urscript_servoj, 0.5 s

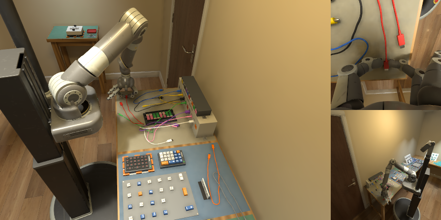R joints -15 54 39 115 -70 40 -79, 367 355 822, -3 1 -100, -96 28 4, 12, tips 0 -19 157, 30 123 158, 0 16 159, -30 125 157. Torso joints 825. Base. Camera 150 -727 1716, 33 66 -68, 92 -39 7
servoj([-0.2569, 0.9492, 0.6801, 2.0086, -1.2225, 0.6896, -1.3720])
rq_move(235)
set_thumb([0.000, -0.019, 0.157])
set_index([0.030, 0.123, 0.158])
set_middle([0.000, 0.016, 0.159])
set_ring([-0.030, 0.125, 0.157])
set_torso([0.825])
set_base([0.000, 0.000, 0.0000])

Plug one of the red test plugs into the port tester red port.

servoj([-0.1654, 0.8131, 0.8113, 2.0416, -1.0956, 0.8157, -1.5209])
rq_move(241)
set_thumb([0.000, -0.017, 0.157])
set_index([0.030, 0.125, 0.157])
set_middle([0.000, 0.015, 0.160])
set_ring([-0.030, 0.124, 0.157])
set_base([0.000, 0.000, 0.0001])
